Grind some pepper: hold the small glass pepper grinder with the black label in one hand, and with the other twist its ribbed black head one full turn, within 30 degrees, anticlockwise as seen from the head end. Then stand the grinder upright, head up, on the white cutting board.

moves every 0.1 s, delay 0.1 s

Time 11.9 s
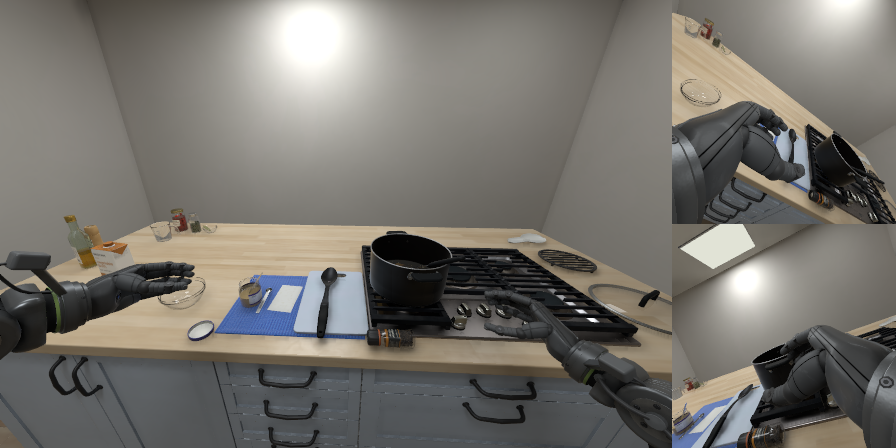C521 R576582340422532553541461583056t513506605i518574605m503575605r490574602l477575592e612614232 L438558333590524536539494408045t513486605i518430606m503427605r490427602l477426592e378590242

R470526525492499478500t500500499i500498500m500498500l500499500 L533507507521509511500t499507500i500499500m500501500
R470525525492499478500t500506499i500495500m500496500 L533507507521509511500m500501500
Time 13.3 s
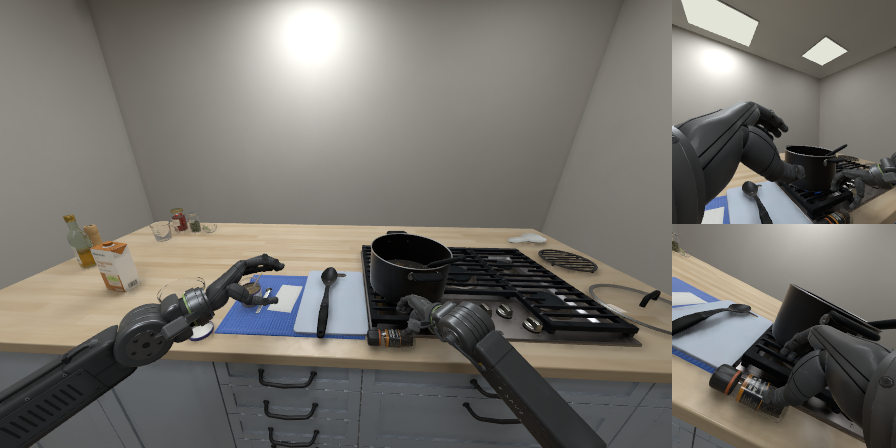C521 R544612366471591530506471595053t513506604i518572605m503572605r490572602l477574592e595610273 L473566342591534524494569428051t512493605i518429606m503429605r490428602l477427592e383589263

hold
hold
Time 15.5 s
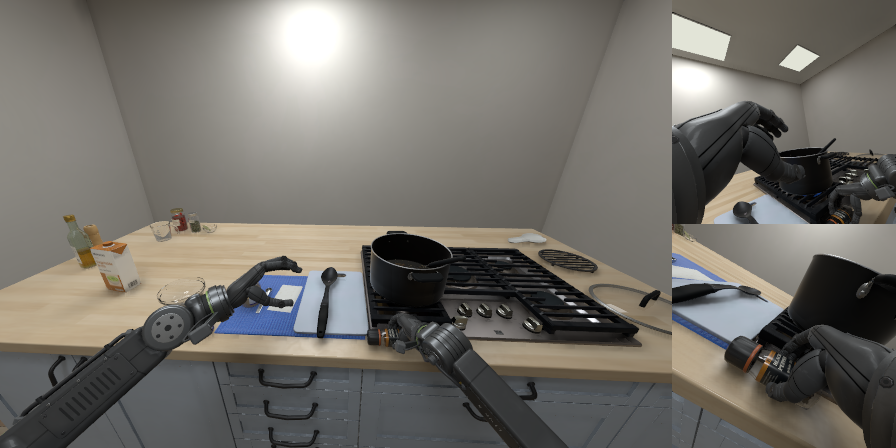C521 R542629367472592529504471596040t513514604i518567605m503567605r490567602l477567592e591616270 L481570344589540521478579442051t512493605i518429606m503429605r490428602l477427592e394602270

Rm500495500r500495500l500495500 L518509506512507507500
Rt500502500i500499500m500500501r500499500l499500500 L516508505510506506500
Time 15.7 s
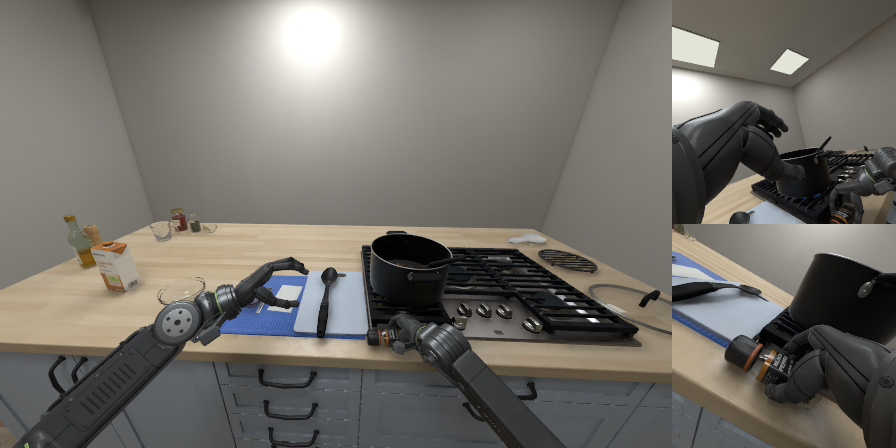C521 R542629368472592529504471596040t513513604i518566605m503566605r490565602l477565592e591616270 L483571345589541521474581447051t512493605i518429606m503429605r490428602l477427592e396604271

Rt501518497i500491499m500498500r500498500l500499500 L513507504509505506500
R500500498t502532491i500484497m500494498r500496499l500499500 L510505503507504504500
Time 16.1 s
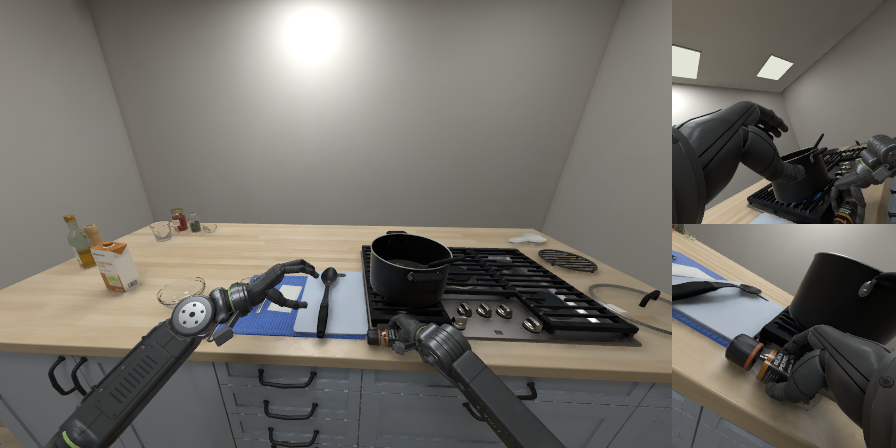C521 R542630367473592529504471596037t514516604i518565605m503565605r489564602l477565592e591616270 L487574347587545520467584457051t512493605i518429606m503429605r490428602l477427592e403608275

Rt503537486i499478494m500488497 L502500500
Rt503537485l501497500
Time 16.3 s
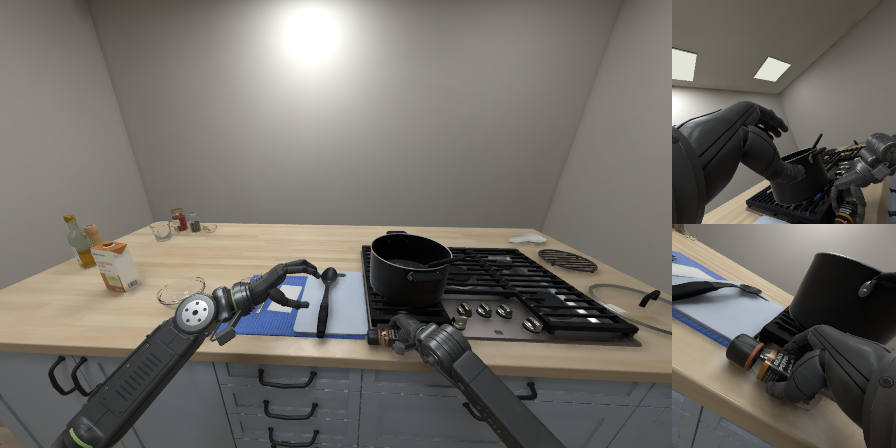C521 R542630367473592529503471596036t514516604i517565605m503564605r489564602l477564592e591616270 L488574347587545520466584459051t512493605i518429606m503429605r490428602l477427592e404608276

Rm501489497
hold
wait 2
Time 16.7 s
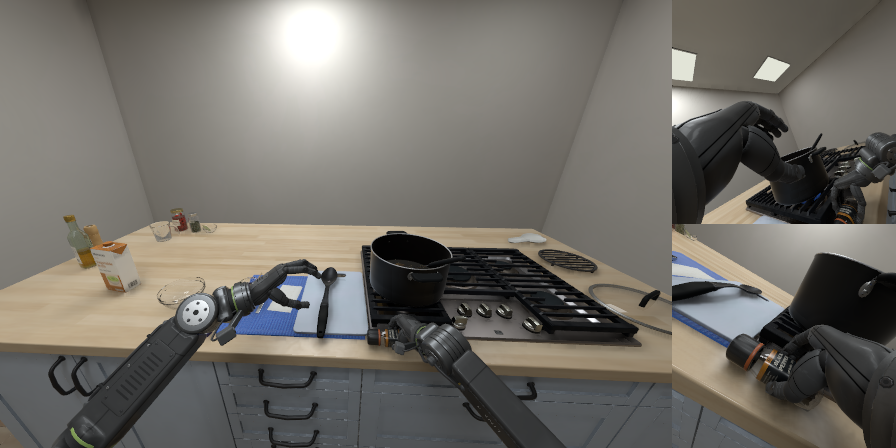C521 R542629367473592529503471596036t514516604i517565605m503564605r489564602l477564592e591616270 L488574347587545520465584459051t512493605i518429606m503429605r490428602l477427592e404608277

hold
L499500499
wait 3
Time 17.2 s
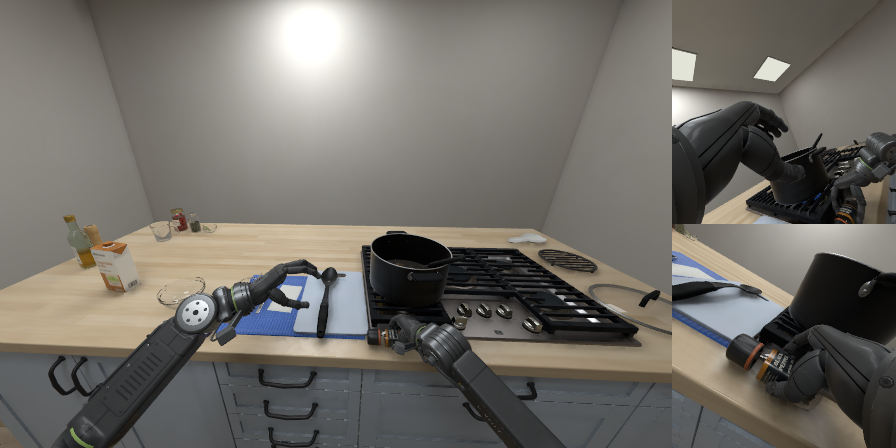C521 R542629367473592529503471596036t514516604i517565605m503564605r489564602l477564592e591616270 L488574347587545520466584459051t512493605i518429606m503429605r490428602l477427592e404609276

R501496498501500503500 L504501501503502502500
R503491496502500506500 L508504502505504503500
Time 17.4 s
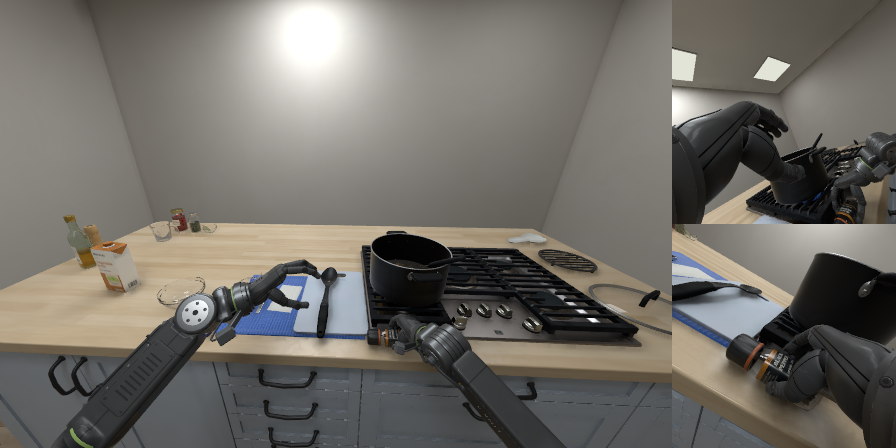C521 R542629367472592529503471596036t514516604i517565605m503564605r489564602l477564592e591616270 L488574347587545520465585460051t512493605i518429606m503429605r490428602l477427592e405609277

R505483494504499511500 L515507505510507506500
R506477491506499516500t501537485r501495499 L521511507513510508500
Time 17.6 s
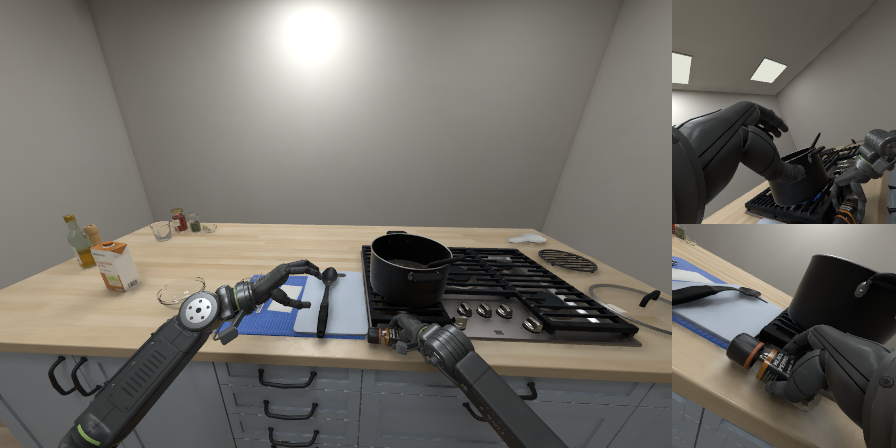C521 R542628367469590530504470595036t515516604i517565605m503564605r489563602l477563592e592616269 L489575348587546519463585463051t512493605i518429606m503429605r490428602l477427592e406609277

R506472490507498519500 L526512508516512510500
R504472489507498521500 L528513509517514510500
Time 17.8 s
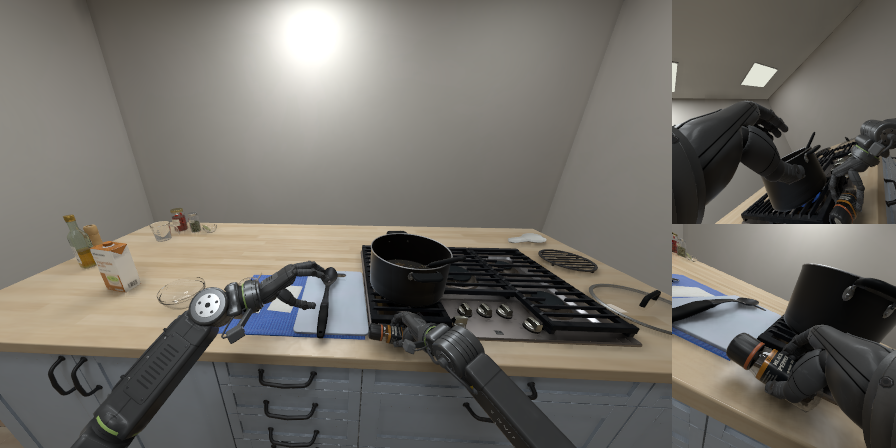C521 R543624365461586533507467594036t515516604i517565605m503564605r489563602l477563592e594616267 L493577349585549517457586472051t512493605i518429606m503429605r490428602l477427592e410610280

R501472490507498522500 L528514509518514510500
R497474490507498522500 L528515509518515510500
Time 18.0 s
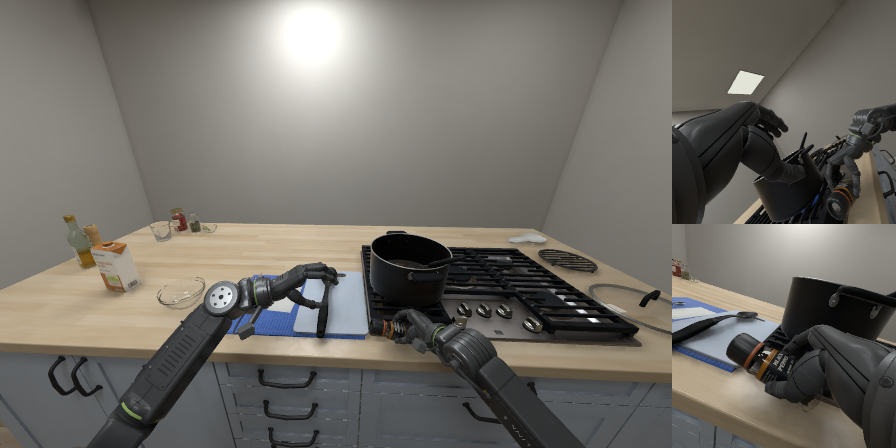C521 R543618364448577536510464593036t515516604i517565605m503564605r489563602l477563592e597617263 L499580351584553515449585488051t512493605i518429606m503429605r490428602l477427592e418610286

R493476491508498522500t500537484 L528515509517515510500
R490478491508498522500 L527514510517515510500
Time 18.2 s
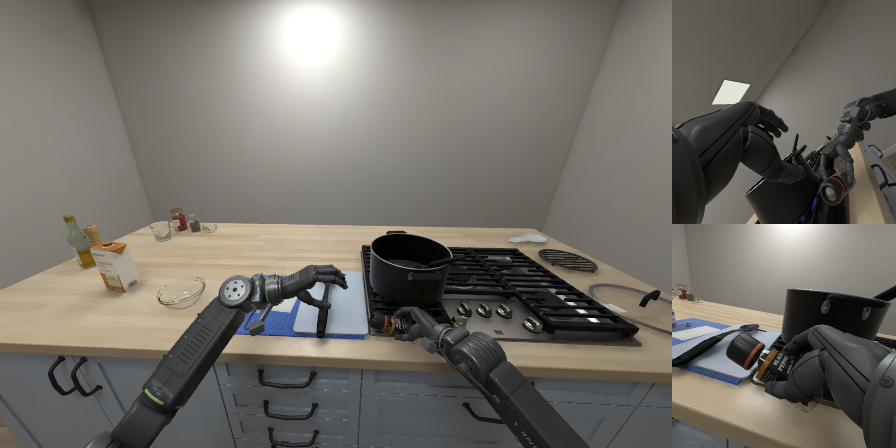C521 R541614362438569538514462591036t514516604i517565605m503564605r489563602l477563592e598618260 L503583353582556514443582501051t512493605i518429606m503429605r490428602l477427592e423608290

R487480492508498521500e490513490 L527514510516515510500
R486483493507498520500 L525513509516515509500
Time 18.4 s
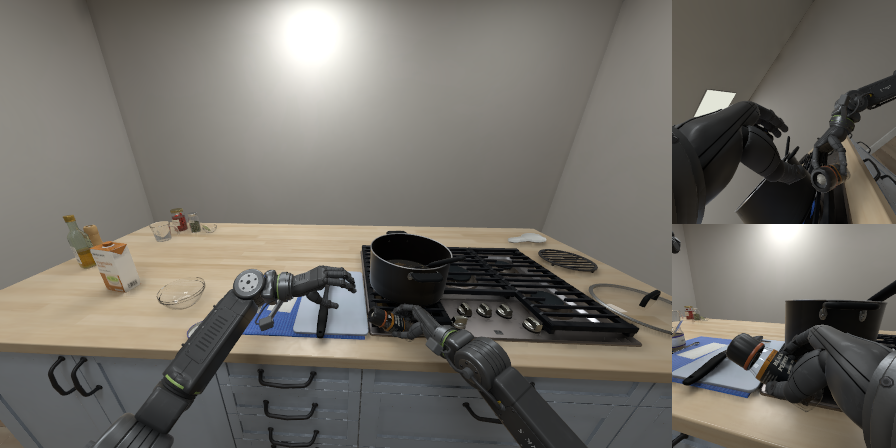C521 R539610361430559540518460590036t514516604i517565605m503564605r489563602l477563592e597620258 L508585355580559512440579514051t512493604i518429606m503429605r490428602l477427592e429605294

R487486494506499516500 L521511507513512507500e524479520
R489490495504499512500 L515508505509509505500e516481515
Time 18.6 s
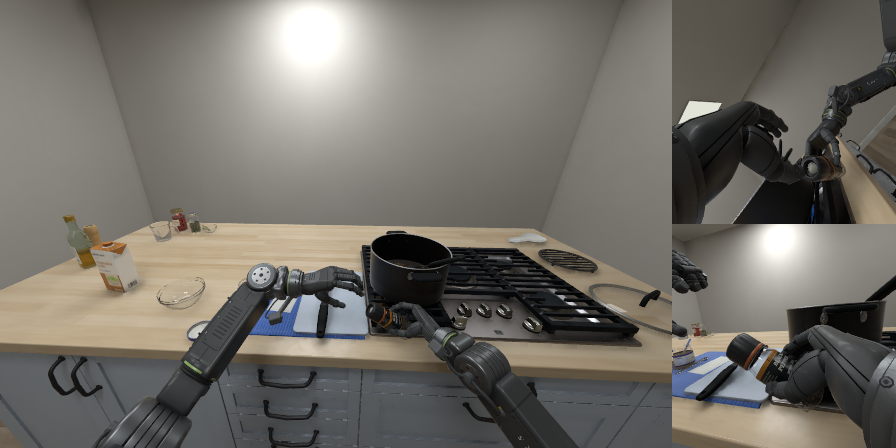C521 R537608361425551541521459589036t514516604i517565605m503564605r489563602l477563592e595621258 L511587356578561511438575523051t512493604i518429606m503429605r490428602l477427592e431604296

L508504502505505504500
R495497498501500504500t500537485
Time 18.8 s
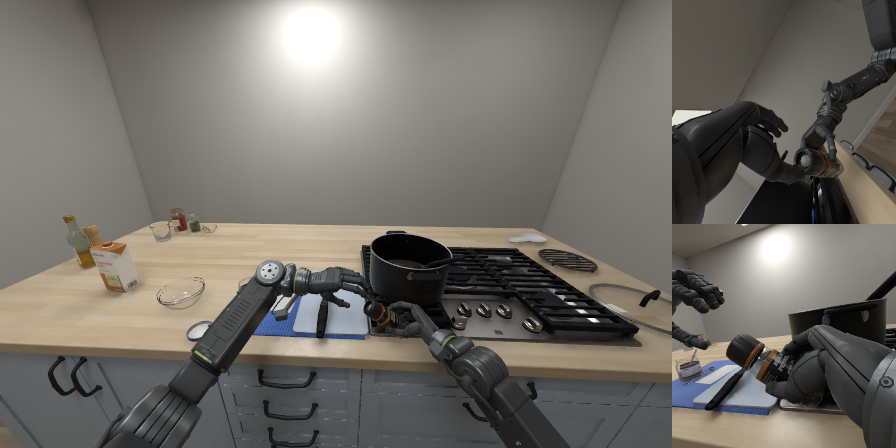C521 R535607360422545542523458588036t514516604i517565605m503564605r489563602l477563592e593623256 L513589357577563510438572530051t512493605i518429606m503429605r490428602l477427592e434601299

hold
R499499499 L500499499501500500500
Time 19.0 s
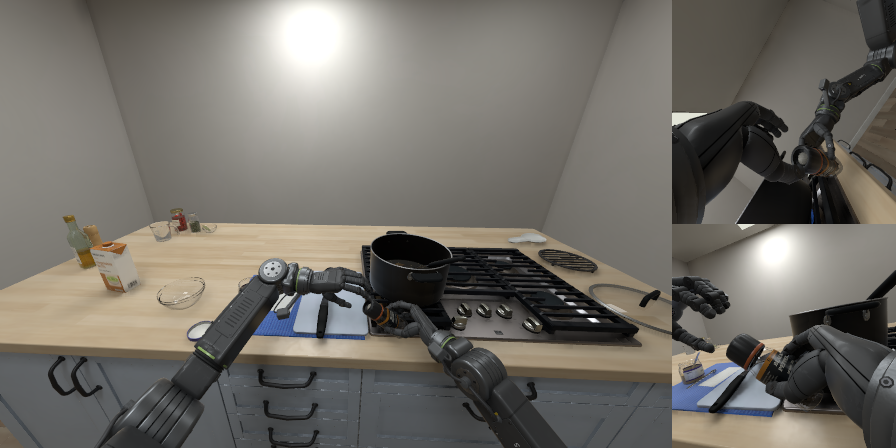C521 R535606360421544542524458588036t514516604i517564605m503564605r489563602l477563592e593623256 L514589357576564509437571531051t512493605i518429606m503429605r490428602l477427592e435599300

hold
hold
hold
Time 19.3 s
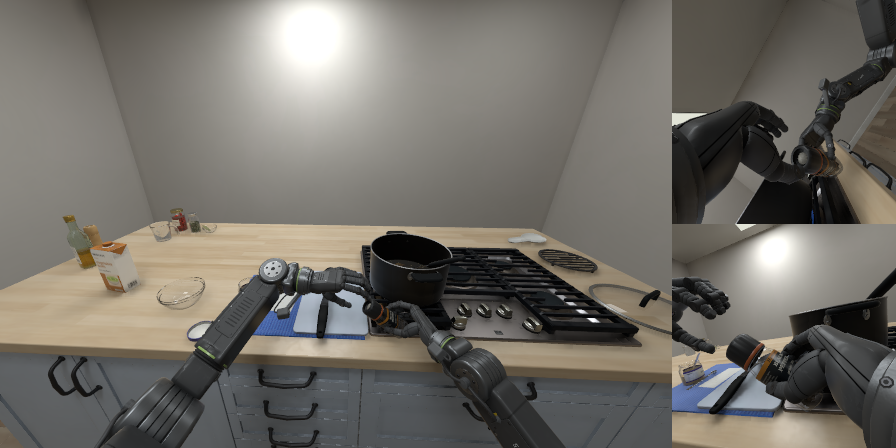C521 R535606360421543542524458588036t513516604i517564605m503564605r489563602l477563592e592623256 L514589357576564510437571532051t512493605i518429606m503429605r490428602l477427592e435599300

hold
L499500498
R498498498
L499499498
L499499498
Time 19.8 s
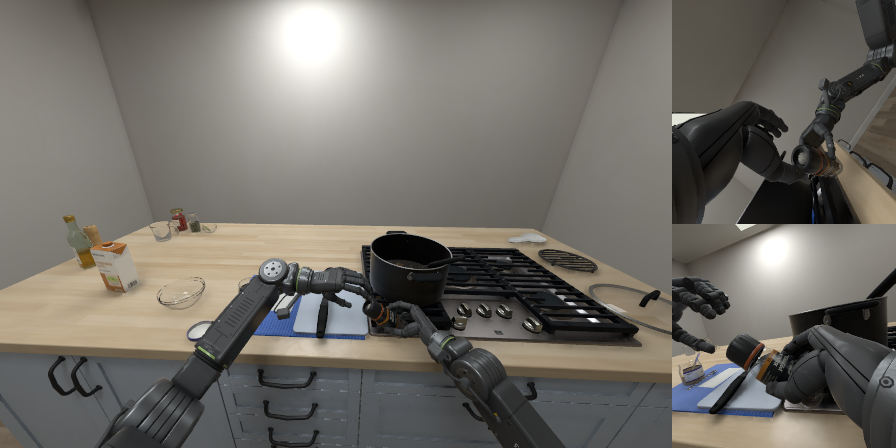C521 R535606360421543542524458588036t513516604i517564605m503564605r489563602l477563592e592623256 L514589357576564510437571532051t512493604i518429606m503429605r490428602l477427592e435599300

hold
R499499499
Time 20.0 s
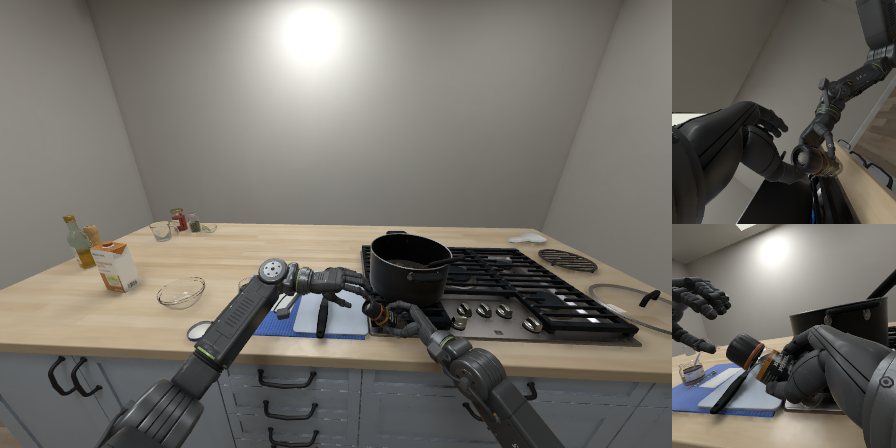C521 R534606360421543542524458588036t513516604i517564605m503564605r489563602l477563592e592624256 L514589357576564510437571532051t512493605i518429606m503429605r490428602l477427592e435599300

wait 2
R499499500502498499500t499535486i501480495m500491498l501498500 L504503500t501498500m500501500r500501500l500501500
R500498500503497499500t498534488i501481496 L509507502t501493500i500502500m500502500
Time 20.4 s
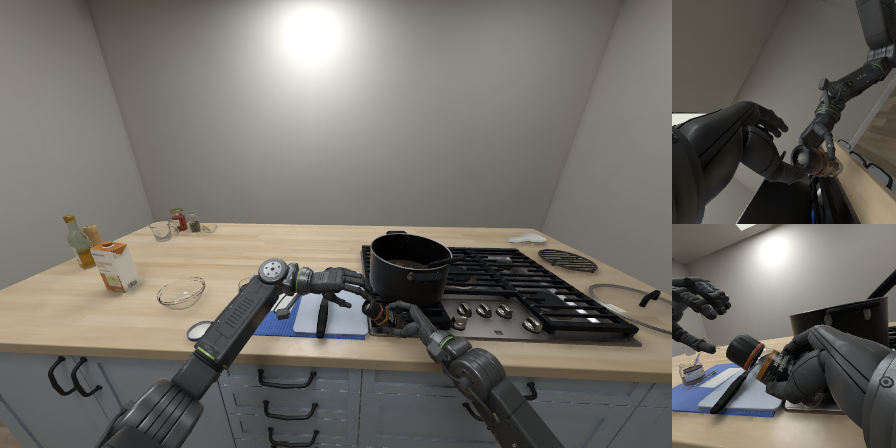C521 R534606360420543542524458588036t513516604i517564605m503564605r489563602l477564592e592623256 L514589357576564510437571532051t512493605i518429606m503429605r490428602l477427592e435599300

R500498501503496499500t498533488 L517514504t500498500i500499500m500501500
R501499501503496499500t499532489i499482496m500492498r500495499l501498500 L522518505t500498500i500501500m500503500r500503500l500502500e515496505
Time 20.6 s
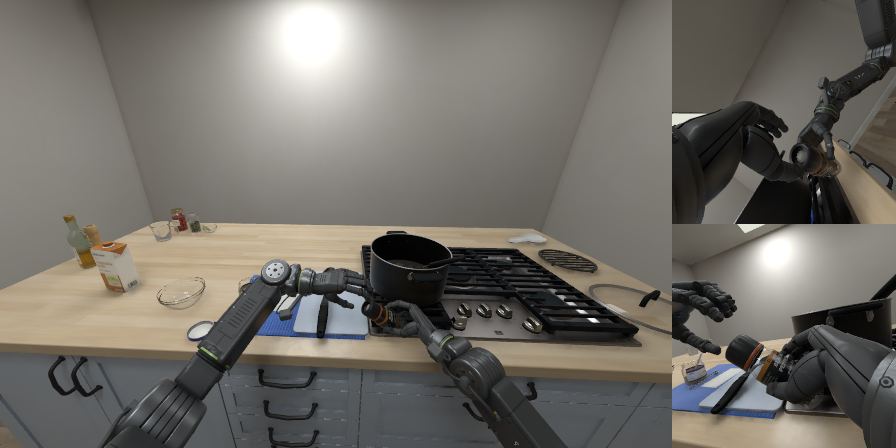C521 R534606360420543541521456587036t511515604i518563605m503564605r490564602l477564592e594622257 L516591358577564510437571532046t513489605i518430606m503430605r490429602l477428592e438599300

R501499501i499484496r500496499 L522518504m500501500r500504500l500504500e512494505
L517514502t500491499i500504499m500502499e508493506
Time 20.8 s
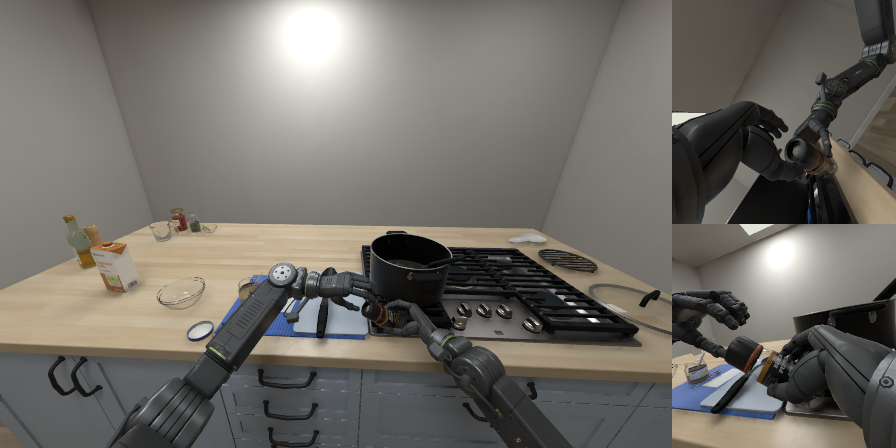C521 R534606360419543540519455587036t511515604i518563605m503564605r489564602l477565592e596620258 L520595359577564509437571532046t513489605i518430606m503431605r490431602l477430592e440598301

Rt502532489m501493498 L510508500t500489499i500505500m500502500r500504500l500504500
Ri500485497l500498500 Lt501488498i500506499m500503499r500504500l500503500
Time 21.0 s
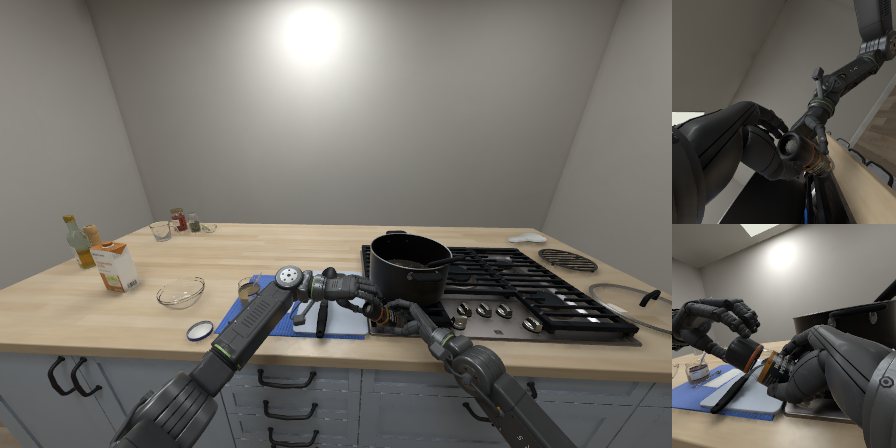C521 R535606361419543540519454587036t511515604i518563605m503564605r489564602l477565592e596620258 L523597360576564510437571532039t512485604i518433605m503432605r490433602l477432592e440598301

Rt502531490 Lt500504500i500501500m500501500r500500499l500499500
Lt500503501m500502500r500502500l500502500
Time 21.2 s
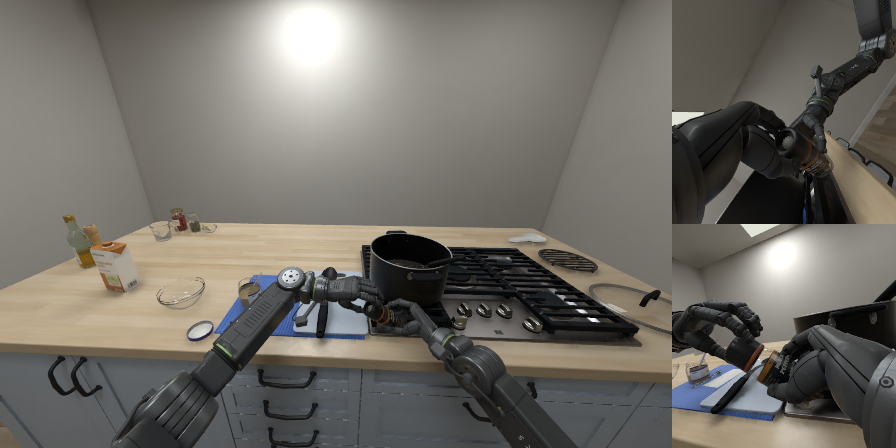C521 R535606361419543540519454587036t511515604i518563605m503564605r489564602l477565592e597620258 L523597360576564510437571532037t512483604i518434605m503434605r490435602l477433592e441598301

Lm500504501r500505500l500504500
Lt501500500r500504500
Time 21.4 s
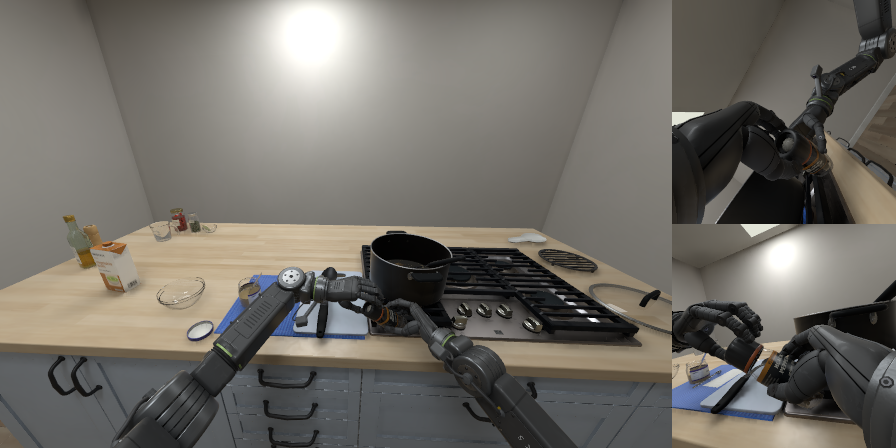C521 R535606361419543540519454587036t511515604i518563605m503564605r489564602l477565592e597620258 L523597360576564510437571532040t512487605i518434605m503435605r490436602l477435592e441598301

Lm500505500r500505500l500504500
Rt503531490 Lm500505500r500505500l500504500
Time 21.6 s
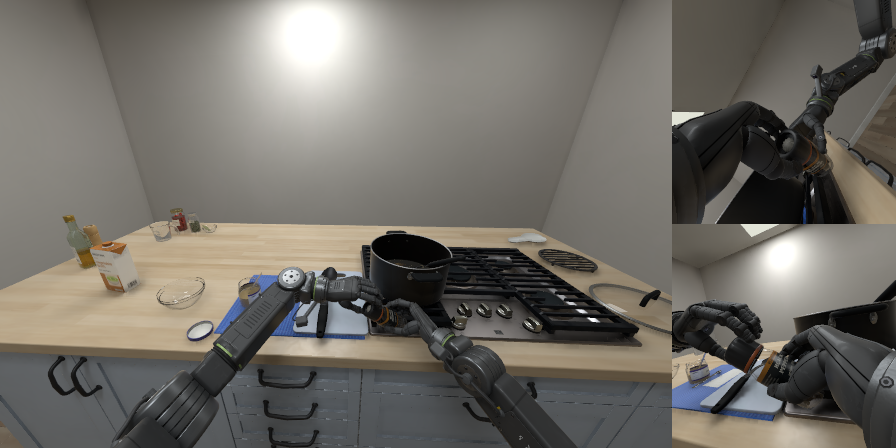C521 R535606361419543540519454587036t511515604i518563605m503564605r489564602l477565592e597620258 L523597360576564510437571532039t512487605i518434605m503437606r490439602l477437592e441598301

Lm500505500l500504500
Lt500499500m500505500r500505500l500504500
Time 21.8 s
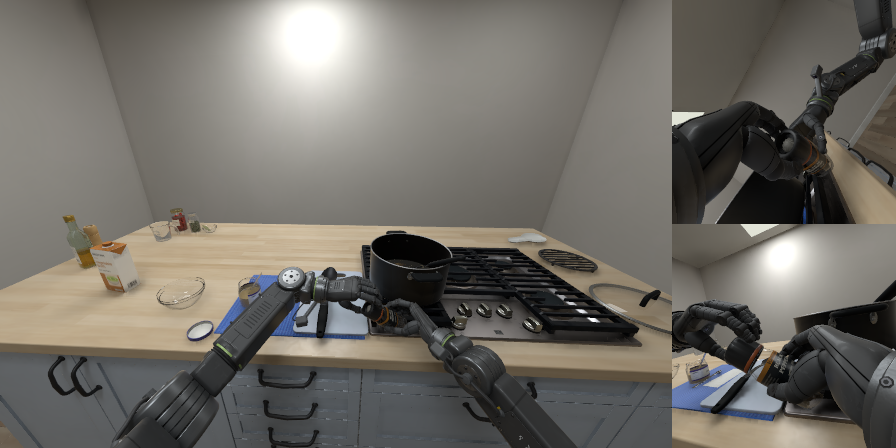C521 R535606361419543540519454587036t511515604i518563605m503564605r489564602l477565591e597620258 L523597360576564510437571532038t512488604i518434605m503441606r490443602l477440592e441598301

Lt500498500i500501500m500501500r500501500l500501500
Lt501488499i500505500m500502499r500499500
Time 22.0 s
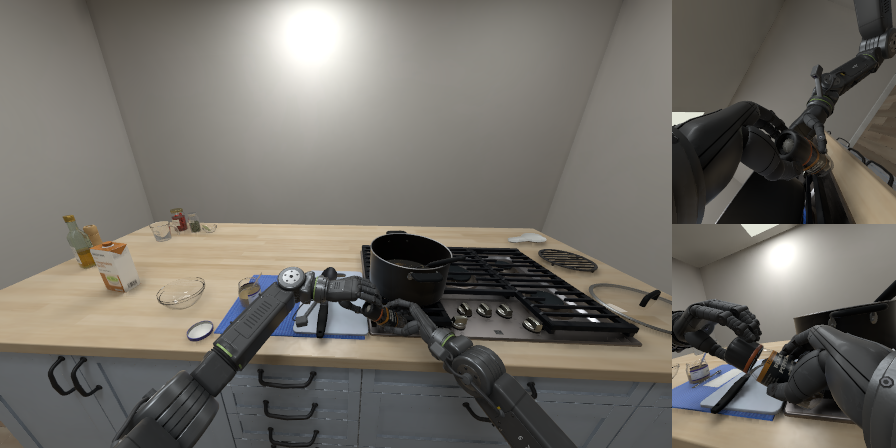C521 R535606361419543540519454587036t511515604i518563605m503564605r489564602l477565591e597620258 L523597360576564510437571532037t512488604i518434605m503442606r490445602l477442592e441598301

Rt504531490m500493499 Lt502482497i500508499m500503498
L500500498497498500500t502482497i500508499m500505498
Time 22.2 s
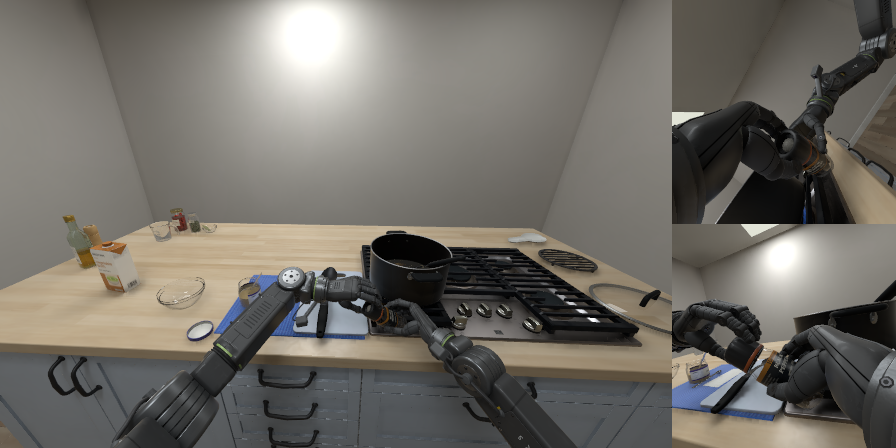C521 R535606361419543540519454587036t511515604i518563605m504564605r489564602l477565591e597620258 L523597360576564510437571532034t512485604i518436605m503441606r490443602l477441592e441598301

L500500499485488498500t502483496i500508498m500507497
L500500499471475496500t502480495i499509498m500508497
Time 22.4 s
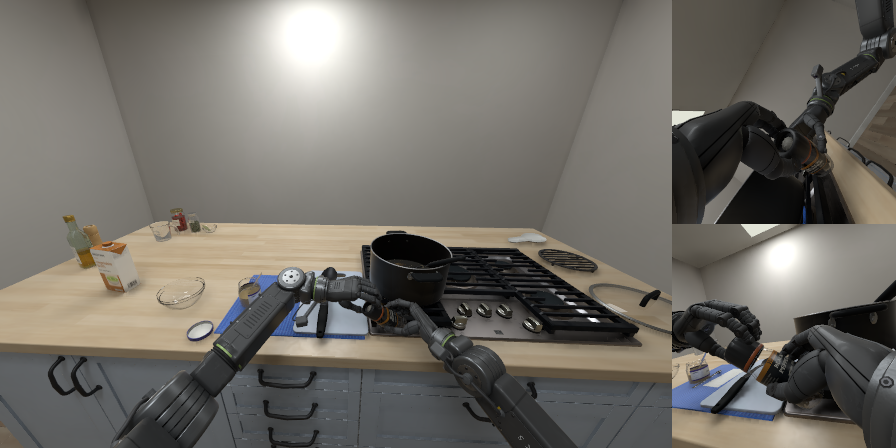C521 R535606361419543540519454587036t512515604i518563605m503564605r489564602l477565592e597620258 L523597360576564510436571530033t512484604i518437605m503440605r490443602l477441592e440598301

L499500499458464495500t502477494i499511498m501509497
L499499498452460494500t502474492i499513497m501510497e454504485
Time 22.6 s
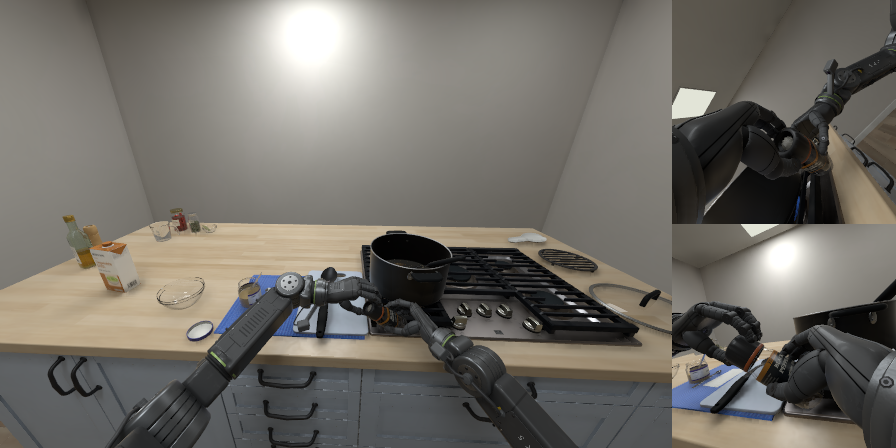C521 R535606361419543540519454587036t512515604i518564605m503564606r489564602l477564592e597620258 L523597360575565510435576498032t513483604i518437605m503441605r490443602l477441592e434602298

L499498497458464493500t502474492e455484495
L500498497468472493500t503472491i499516497m501512497r500503500l500503500
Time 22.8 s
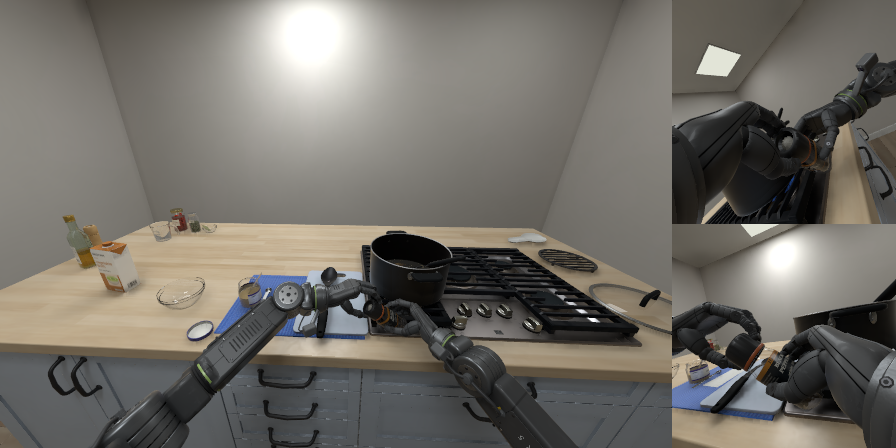C521 R535606361419543540519454587036t513515604i518564605m503564606r489564602l477564592e597620258 L523597360575566509441572463031t512483604i518437605m503441605r490443602l477441592e427601296

L500499497476478494500
L500499496479483495500
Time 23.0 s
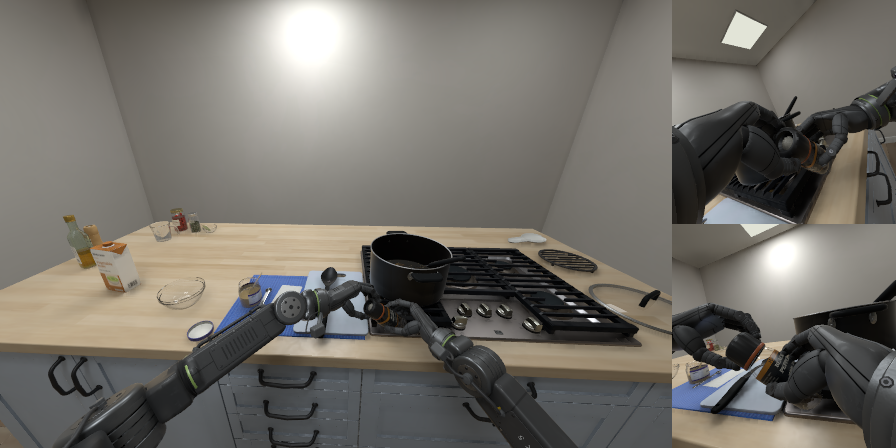C521 R535606361419543540519454587036t513515604i518564605m503564606r489564602l477564592e597620258 L523597360575565510448568449031t512483604i518437605m503441605r490444602l477443592e423598297

L501498496480484496500
L502498496474480496500
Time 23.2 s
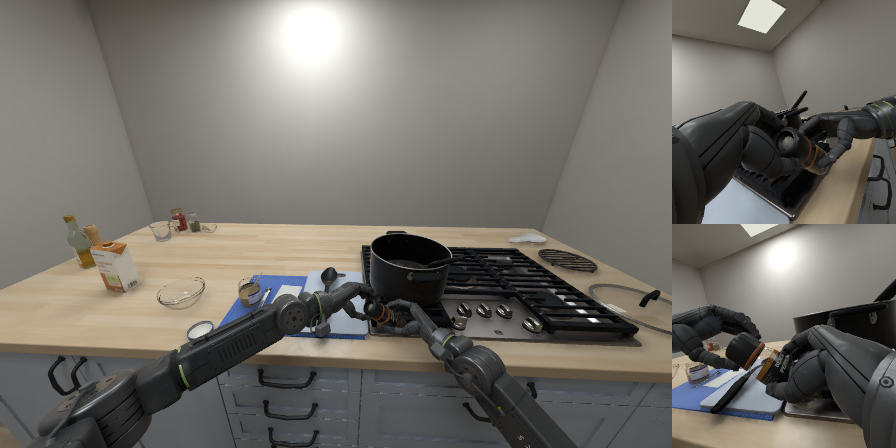C521 R535606361419543540519455587036t513515604i518564605m503564606r489564602l477564592e597620258 L523597360576564509457561434031t512483604i518437605m503441606r490446602l477444592e418591298

L502499497463469495500
L500499500452459494500
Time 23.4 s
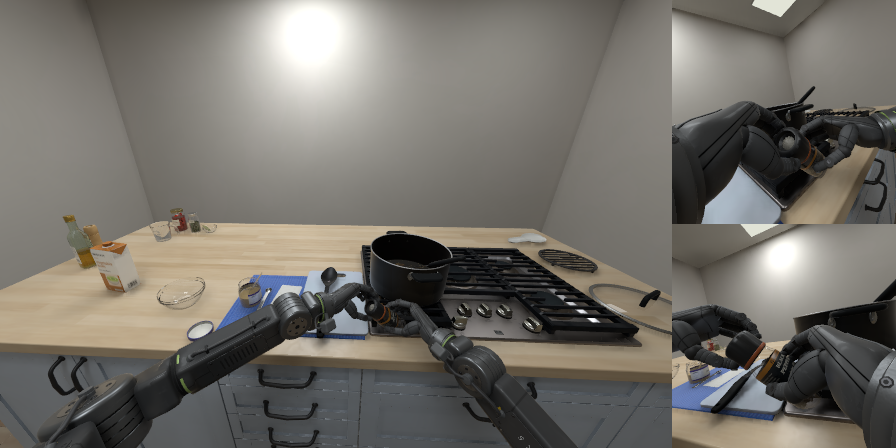C521 R535606361419543540519455587036t513515604i518563605m503564606r489564602l477564592e597620258 L524597359576564508463553424031t512483604i518437605m503441606r490446602l477444592e419594297

L498500502446452493500
L498500502444451493500e548506510
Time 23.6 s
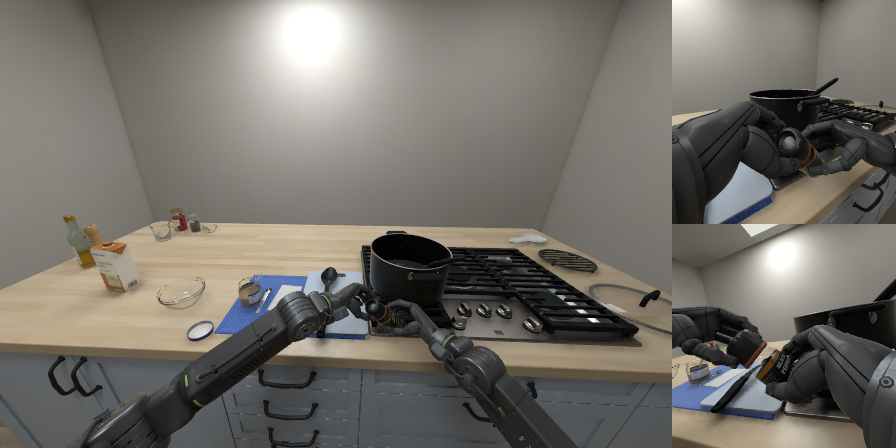C521 R535606361419543540519455587036t514515604i518564605m503563606r489563602l477563592e597620258 L524597359577564508492523403031t512483604i518437605m503441606r490446602l477444592e429604295

Ri499484496l500498500 L499500500444452493500e537477523
L501499498444454494500e517435536
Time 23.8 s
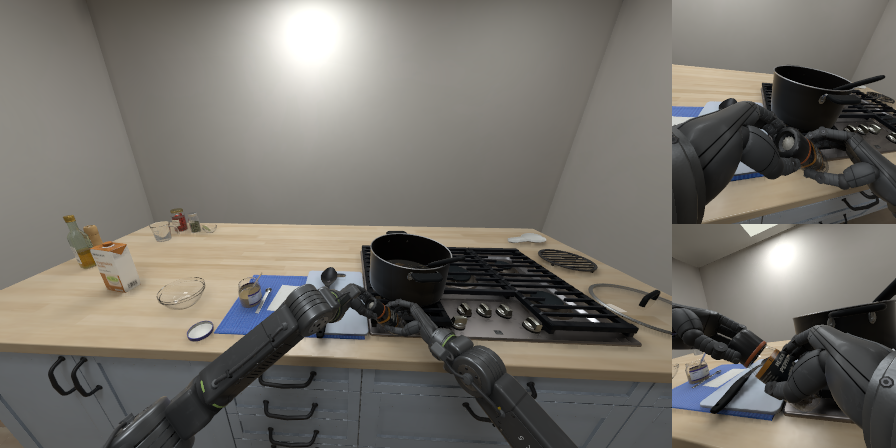C521 R535606361419543540519455587036t515516604i518565605m503564606r489563602l477563592e597620258 L523597360577563509513499401031t512483604i518437605m503441606r490446602l477444592e433605296

L501500497444454494500e506403540
L498499498445454495500e507393533
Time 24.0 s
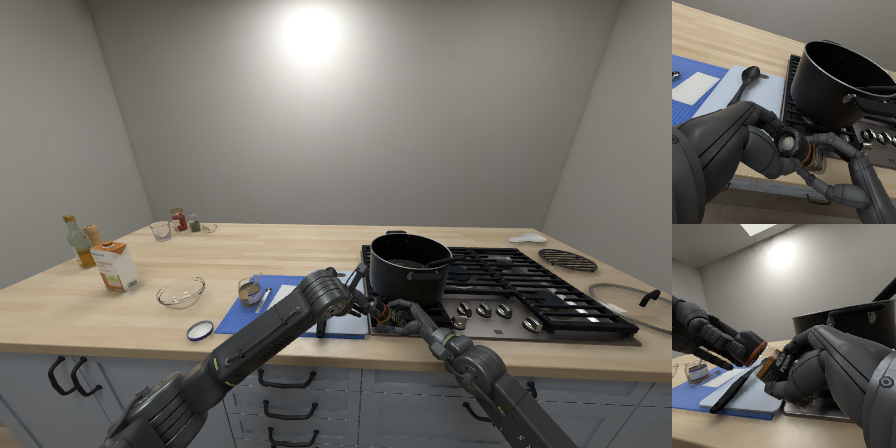C521 R535606361419543540519455587036t515516604i517564605m503563605r489563602l477562592e596620258 L524597360578562509536468413031t512483604i518437605m503441606r490446602l477444592e437598301

L496499499447456495500e515405521
L496497500457465496500t502485497i500508499m500507498e519432511
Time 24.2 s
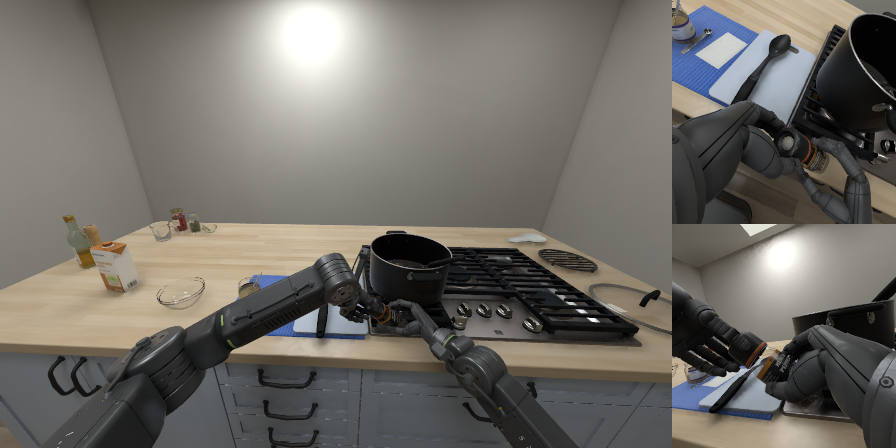C521 R535606361419543540519455587036t514516604i517565605m503563606r489563602l477562592e597620258 L524598359577563510557438446031t512483604i518437605m503441606r490446602l477444592e438573309

L498496500473478498500t499500500i500501500m500499500e515462504
Lt500501500i500499500r500499500l500499500e511483501
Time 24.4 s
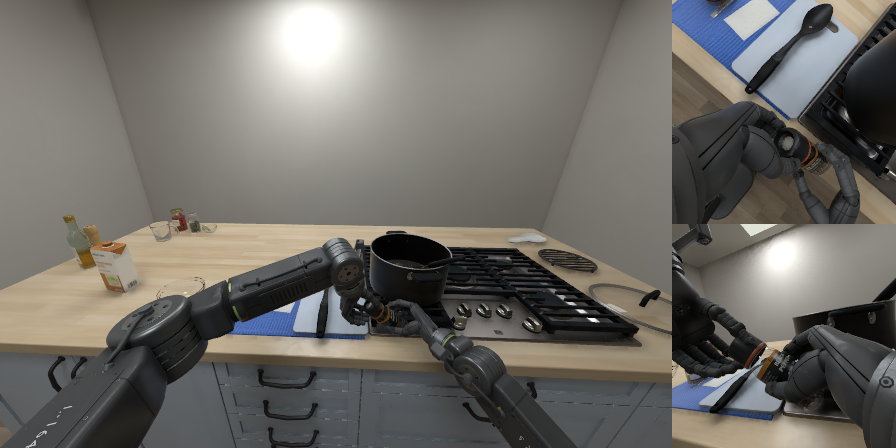C521 R535606361419543540519455587036t514516604i517565605m503564606r489563602l477562592e596620258 L523597360577563510562430466032t512483604i518437605m503441606r490446602l477444592e439567309

Lt500501500i500498500m500498500r500498500l500498500
Rt500530490i501482497l500498500 L499499498t501501500i500498500m500498500r500497500l500497500
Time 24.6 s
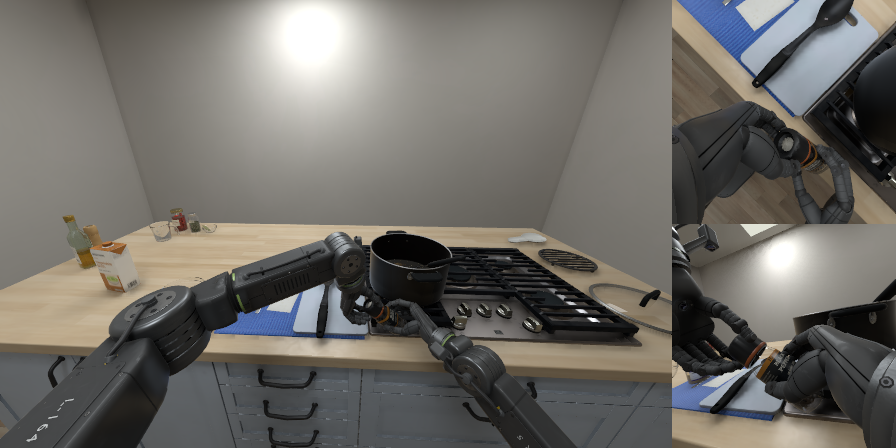C521 R535606361419543540519455587036t515516604i517565605m503564606r489563602l477562592e596620258 L523597360576564510564428474035t510485604i518436605m503439606r490445602l477444592e441563310

L499499498t501502500i500497500m500497500r500496500l500496500
Lt502507500i500494500m501492500r500490500l500489500
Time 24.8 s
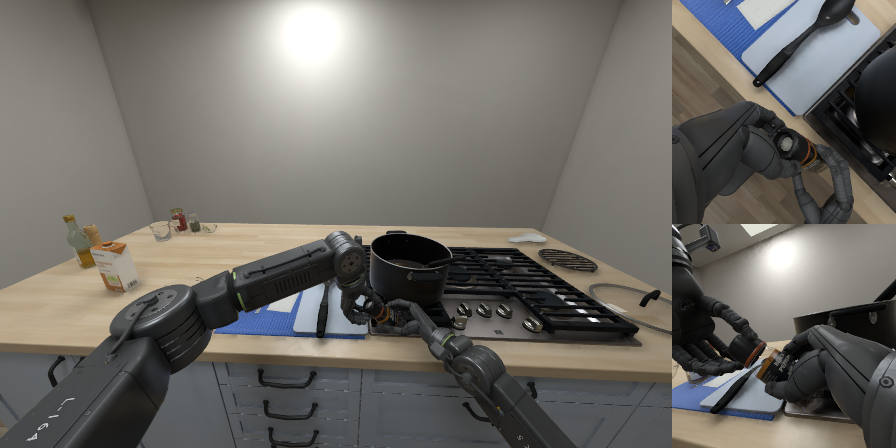C521 R535606361419543540519455587036t514516604i518565606m503564606r489563602l477562592e596620258 L523597360576564510564428474038t511486604i518434605m503437606r490443602l477441592e441562310

Lt501505500i500496500r500489500l500489500
Lt501503500i500499500m500496500
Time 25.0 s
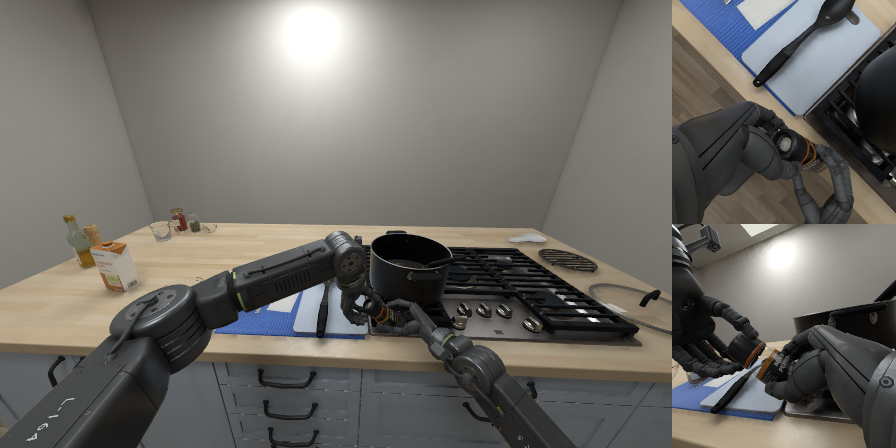C521 R535606361419543540519454587036t514516604i518564606m503564606r489563602l477562592e596620258 L523597360576564510564428474045t512489604i518431606m503433606r490438602l477435592e441562310

Rt499531490m500493498 Lt501500500i500502500
L499499499508507501500t500502500i500499500m500499500r500496500l500496500e494491499
